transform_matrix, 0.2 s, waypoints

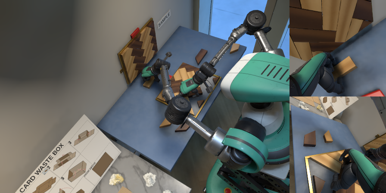R 453 -17 841, -1 -1 -100, 74 68 -1, 29, tips 16 16 107, 16 77 108, 6 43 70, -10 41 60, -22 40 55. L 721 -52 811, 1 0 -100, -100 -6 -1, 30, tips 16 -16 107, 16 -78 108, 6 -44 74, -10 -41 66, -21 -39 60. Base. Camera 62 665 1990, 43 -41 -81, -81 -57 -14
right matrix: -0.675 0.738 -0.006 0.453 0.738 0.675 -0.013 -0.017 -0.005 -0.013 -1.000 0.841; gripper: 0.029; thumb: 0.016 0.016 0.107; index: 0.016 0.077 0.108; middle: 0.006 0.043 0.070; ring: -0.010 0.041 0.060; little: -0.022 0.040 0.055
left matrix: 0.061 -0.998 0.006 0.721 -0.998 -0.061 0.001 -0.052 0.000 -0.006 -1.000 0.811; gripper: 0.030; thumb: 0.016 -0.016 0.107; index: 0.016 -0.078 0.108; middle: 0.006 -0.044 0.074; ring: -0.010 -0.041 0.066; little: -0.021 -0.039 0.060
base: 0.000 0.000 0.000

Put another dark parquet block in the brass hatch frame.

right matrix: -0.675 0.738 -0.007 0.453 0.738 0.675 -0.016 -0.017 -0.007 -0.016 -1.000 0.842; gripper: 0.030; index: 0.017 0.077 0.108; middle: 0.006 0.043 0.073; ring: -0.010 0.040 0.064; little: -0.021 0.039 0.058
left matrix: 0.061 -0.998 0.005 0.721 -0.998 -0.061 0.000 -0.051 0.000 -0.005 -1.000 0.811; index: 0.015 -0.079 0.108; ring: -0.010 -0.040 0.066
